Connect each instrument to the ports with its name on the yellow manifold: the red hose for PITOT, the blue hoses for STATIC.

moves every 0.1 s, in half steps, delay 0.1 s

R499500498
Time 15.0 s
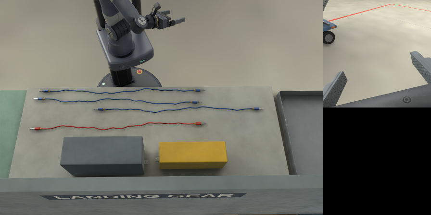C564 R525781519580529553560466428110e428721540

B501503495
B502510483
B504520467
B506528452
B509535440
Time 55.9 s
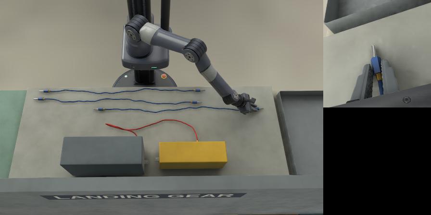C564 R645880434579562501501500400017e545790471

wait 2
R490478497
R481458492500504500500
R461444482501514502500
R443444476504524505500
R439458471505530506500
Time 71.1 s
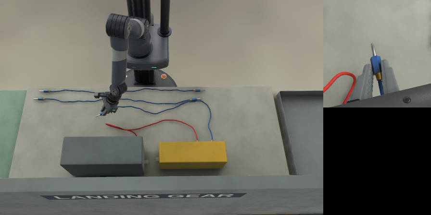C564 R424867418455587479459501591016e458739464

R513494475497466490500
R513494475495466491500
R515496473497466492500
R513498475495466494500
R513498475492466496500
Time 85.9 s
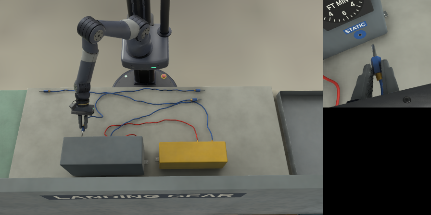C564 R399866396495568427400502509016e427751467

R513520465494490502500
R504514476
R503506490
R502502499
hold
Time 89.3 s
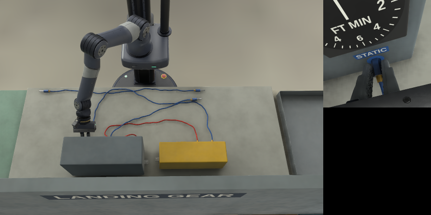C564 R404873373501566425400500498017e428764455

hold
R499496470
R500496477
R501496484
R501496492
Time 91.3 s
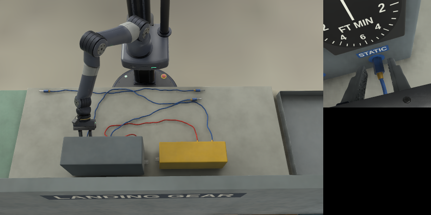C564 R404869376501563423400500499036e428761457

R552452561506494498500
R575460563506488498500
R589476560507482499500
R599488555507476499500
R603496551507472499500
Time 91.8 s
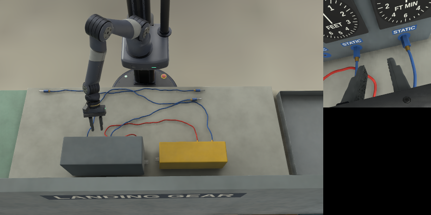C564 R422859392509568427401501489036e436745466

R605500550506470498500
R605500547504468499500
R605502547504466499500
R605504547504466499500
R606504549504464499500
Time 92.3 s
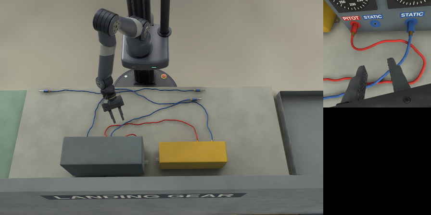C564 R450860405529571436408503461036e445739469

R605502547503464498500
R602502547502464499500
R600502547502462499500
R595502548500462497500
R593502544500464497500
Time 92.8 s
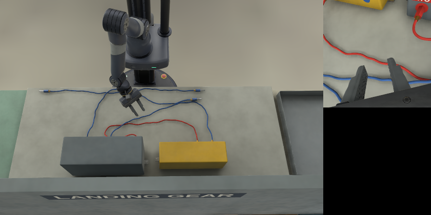C564 R476860416547572449424504435036e455737468

R591502546499464498500
R590502544498462497500
R587502544498462497500
R583502542498462497500
R579504540496464495500
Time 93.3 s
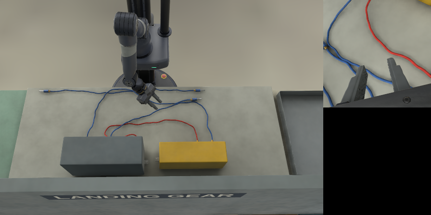C564 R504861429564571470454504411036e466737465

R576506539495464496500
R578506541495464496500
R580508541498462497500
R580512541498462497500
R576514539498466497500
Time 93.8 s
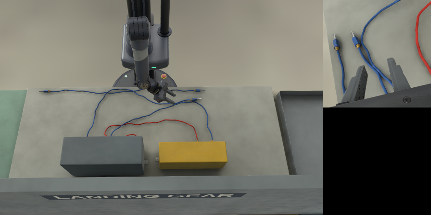C564 R524863439572568489484501401036e479740461

R568516538498472497500
R553516529499480498500
R536512520500486500500
R520508512500492500500
hold
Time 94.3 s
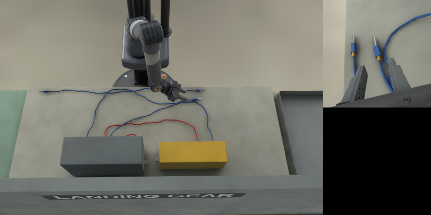C564 R541868448573568506509500400036e492745459

hold
R498498501
hold
R508504501500498500491
R527514502
R544526504
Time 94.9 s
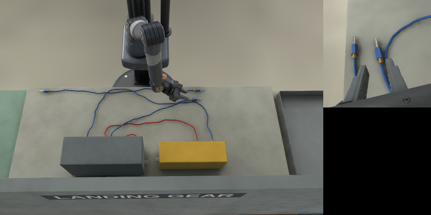C564 R543869448573567507510500400028e494746459

R554538504500500497500
R544542504
R525534503
R512522506
R501510512
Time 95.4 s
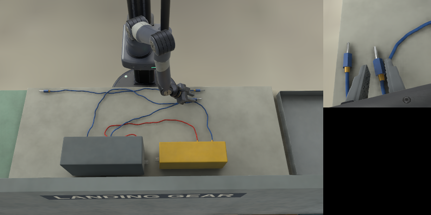C564 R554879449574567508510500401027e505755455

R497500512
R495498514
R497502512
R499508508
R498508504
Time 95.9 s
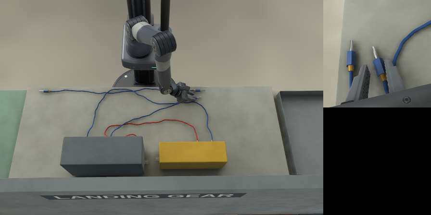C564 R554880451574567507510500400028e507757455

hold
R497502502
R498500501
R498498501500500500473
hold
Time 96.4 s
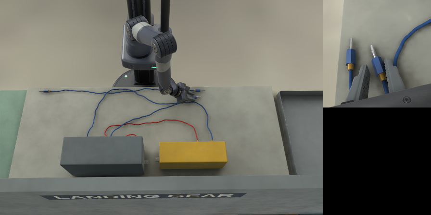C564 R554881452574567508510500400027e507758454

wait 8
R497500500
hold
hold
R497480492497500500500
R495460484494504499500
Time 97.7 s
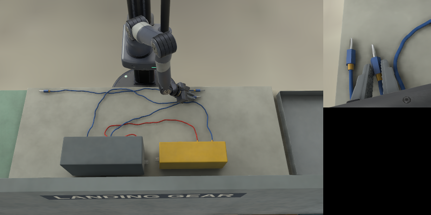C564 R554881452574566508510500401016e507758454

R489450473494510502500
R485448461497518510500
R484460457502524516500
R482472458506528518500
R484482459508532519500
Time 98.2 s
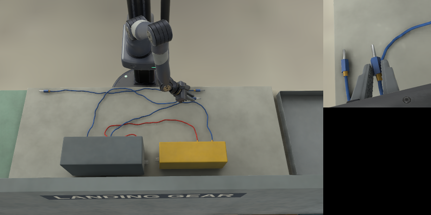C564 R552870444572570499500498400016e502746462

R485486461506532518500
R485490461505532516500
R482492461504534515500
R483492462501534514500
R483494462500534513500
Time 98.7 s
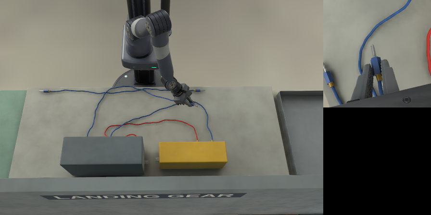C564 R547866432555582483468502405016e500740469

R486496463500536510500
R485496461499536508500
R483496462498536507500
R485498464496536505500
R485498464494536505500
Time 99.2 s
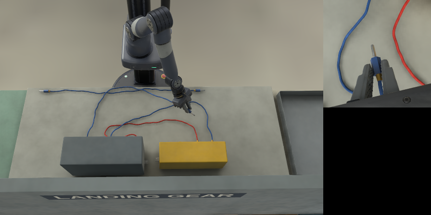C564 R544865422539586467439498421016e502738472

R485498464494534505500
R486498465494534502500
R487498464492534499500
R487500464489534499500
R486500465488532497500
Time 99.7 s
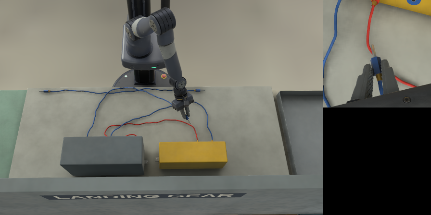C564 R540865411523585452416493446016e505740471

R487498464488532494500
R489500466487532493500
R490502467487530493500
R490502467485528491500
R487504464485528491500
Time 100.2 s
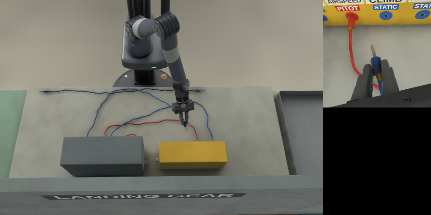C564 R537866402511577437404493474016e510744469

R489506460484528489500
R492512458485524491500
R492518458488518494500
R493518465494512495500
R496512475
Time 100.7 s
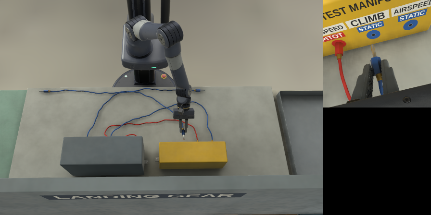C564 R535869390501568427400499497016e514753463

R499506488
hold
hold
hold
R499500498
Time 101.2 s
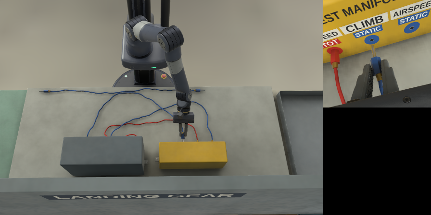C564 R535871387500567426400500500016e514755460

R498504494497502500500
R497506492
R498504494500502500500
R498500494
R497500492
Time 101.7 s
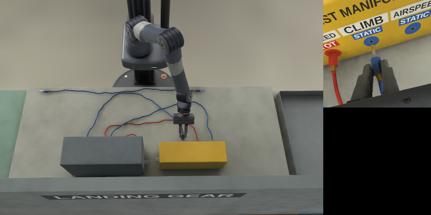C564 R535872385499567426400500501016e515757459

R497498490
R499498486
R498498481
R498498478
R499496476
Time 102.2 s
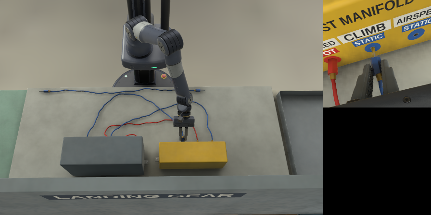C564 R535872381499567426400500501016e514758458

R499496473
R499498466
R499498466
R499496460
R499494453
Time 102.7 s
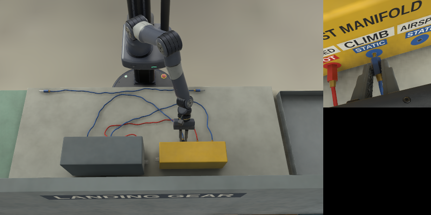C564 R535873378499569427400500501017e513760456

R499494450
R499494450
R498494458
R498494458
R499494463
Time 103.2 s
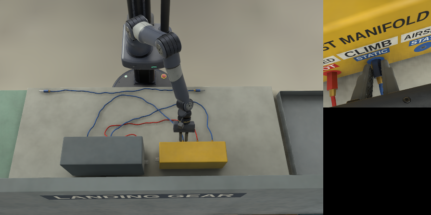C564 R535873375500570428400500500016e512761455

hold
hold
R499494473
R499494483
R498494494
R497494502
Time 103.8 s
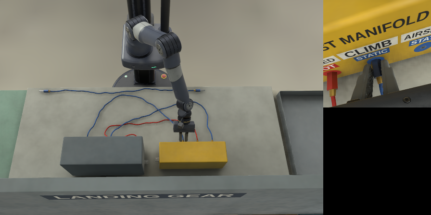C564 R535873375500569428400500500016e512761455

R497494502
R497494502
hold
hold
R498494504497502500520
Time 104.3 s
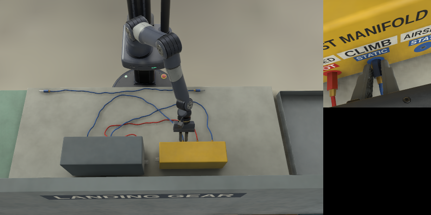C564 R535873375500568426400500500016e512761455

hold
hold
hold
hold
hold
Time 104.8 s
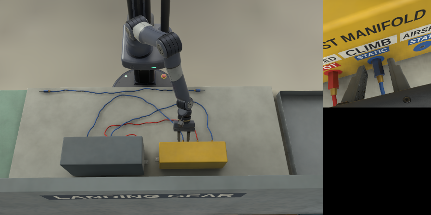C564 R535872375499567426400500501036e513760456

R496490508
R498476520500498500500
R499462538504492502500
R502454562508484504500
R504460570512478506500
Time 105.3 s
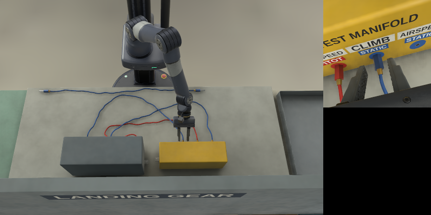C564 R535866381502568427400499497036e512755459

R506472566515472509500
R505484559517468509500
R505492555516468508500
R505494552515466506500
R505496552514466505500
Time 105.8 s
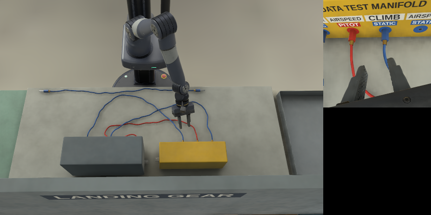C564 R537861398515578439405494469036e506743468

R506498553512466503500
R507498555510466500500
R506500556510464500500
R506502556507464499500
R506504556506464498500
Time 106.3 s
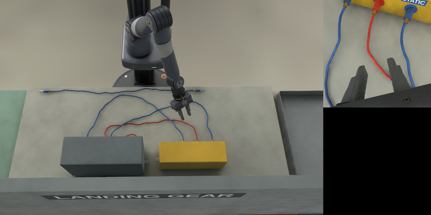C564 R540861410529583453419496442036e502737472

R507502555504466495500
R507502555502464493500
R506504556502464493500
R507504558501464492500
R508504559500464490500
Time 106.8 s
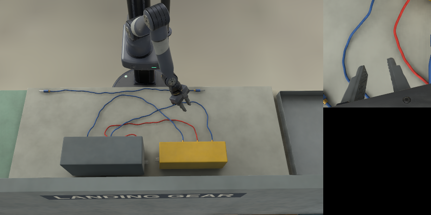C564 R542862425545583468442501418036e499736474

R508504559499466488500
R507504561497468487500
R507504561495468486500
R508506559493468485500
R508506562492470483500
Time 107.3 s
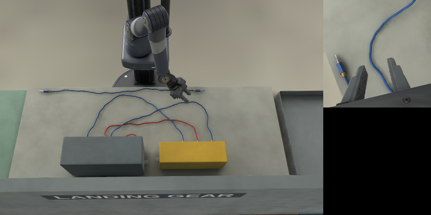C564 R545863443563576484474502404036e498737472

R508508565491472482500
R507512568492474486500
R506516566497478492500
R505514555502484496500
R502512542503490498500
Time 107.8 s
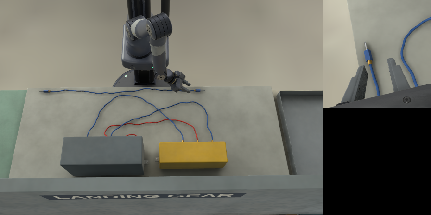C564 R547867460574568497497498400036e501742466

R498508524503494500500
R499504511
hold
hold
R513506500
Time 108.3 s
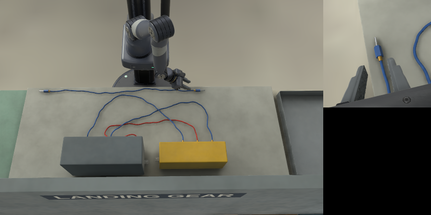C564 R547868464574568500501500400036e504744465

R527516499
R540528499
R546536497
R540538499
R530534499
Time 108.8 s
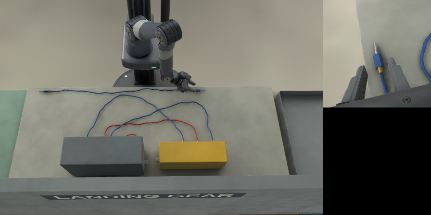C564 R556874464574568501501500400036e512750464

R517526499
R507520499
hold
R498502501
hold
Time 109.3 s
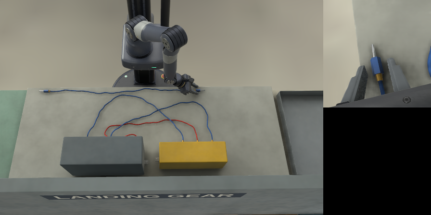C564 R561881464574568501501500400036e518757462

R498498501500498500464
R498498501
hold
hold
hold
hold
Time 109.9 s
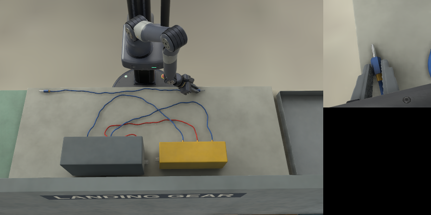C564 R561881464574568501501500400017e518757462

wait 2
R496482495498502497500
R490466487498504497500
R481452472497510500500
R471446459498516501500
R465452451505522506500
